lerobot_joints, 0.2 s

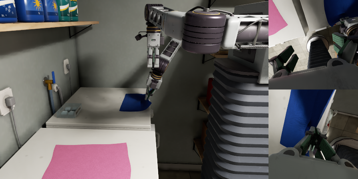R joints 79 55 -108 115 49 -76 -17, 523 -266 908, 30 -25 -92, -95 -1 -30, 2. L joints 89 20 -81 97 -90 99 -103, 507 -31 1157, 0 0 -100, 0 -100 0, 112. Torso joints 455. Camera 538 931 1358, 6 -95 -32, -100 -6 0
{"right_j1.pos": 79.3, "right_j2.pos": 54.6, "right_j3.pos": -108.1, "right_j4.pos": 114.7, "right_j5.pos": 49.1, "right_j6.pos": -76.1, "right_j7.pos": -16.7, "right_grip.pos": 2, "left_j1.pos": 89.1, "left_j2.pos": 20.3, "left_j3.pos": -80.9, "left_j4.pos": 97.3, "left_j5.pos": -89.9, "left_j6.pos": 98.8, "left_j7.pos": -102.9, "left_grip.pos": 100, "t1.pos": 454.6}

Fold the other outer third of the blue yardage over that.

{"right_j1.pos": 81.4, "right_j2.pos": 47.0, "right_j3.pos": -104.2, "right_j4.pos": 103.7, "right_j5.pos": 64.5, "right_j6.pos": -86.0, "right_j7.pos": -28.6, "right_grip.pos": 0, "left_j1.pos": 89.1, "left_j2.pos": 20.3, "left_j3.pos": -80.9, "left_j4.pos": 97.3, "left_j5.pos": -89.8, "left_j6.pos": 98.8, "left_j7.pos": -103.0, "left_grip.pos": 100, "t1.pos": 454.0}
